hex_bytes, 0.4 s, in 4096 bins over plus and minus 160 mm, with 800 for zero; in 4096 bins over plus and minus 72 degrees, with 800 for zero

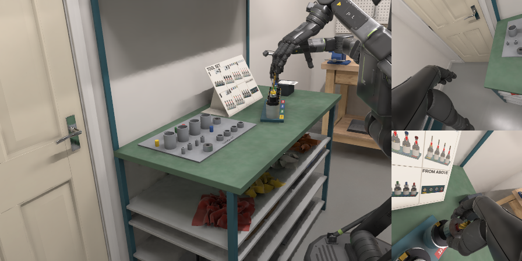R 435 516 2053, -1 100 0, -10 0 99, 33, tips 15 22 124, 25 69 125, 5 71 125, -10 40 59, -21 40 54. L 297 246 1136, 0 100 0, 99 0 14, 96, tips 15 12 123, 21 -106 124, 4 -106 125, -13 -107 122, -28 -104 102. Base. Camera 668, -2 37 93, 100 5 0

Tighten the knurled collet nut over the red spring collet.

8078008047FC806BFAD0F8008008007FA7F280080080080080180B7F37F88187D78027F3804800800800000800800800800800800800800800800800800800800800800800800
